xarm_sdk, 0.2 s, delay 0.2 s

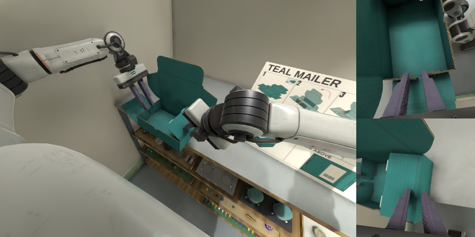R 398 129 885, 35 46 -82, -12 -84 -52, 23. L 453 365 872, 1 -37 -93, -99 13 -7, 25. Base. Head 28 46. Camera 139 37 1225, 61 33 -72, 48 -88 0
right.set_servo_cartesian([397.9, 129.4, 885.5, -147.3, -14.2, -16.7])
right.set_gripper_position(153)
left.set_servo_cartesian([453.2, 365.4, 871.7, -175.9, -21.4, -98.9])
left.set_gripper_position(167)
base.move(0.0, 0.0, 0.0)
head.move(28.5, 45.9)

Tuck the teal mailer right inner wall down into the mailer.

right.set_servo_cartesian([402.1, 141.8, 867.2, -160.4, -15.9, -13.4])
right.set_gripper_position(159)
left.set_servo_cartesian([449.4, 365.4, 860.1, -178.0, -21.2, -98.5])
left.set_gripper_position(170)
base.move(0.1, 0.1, 0.0)
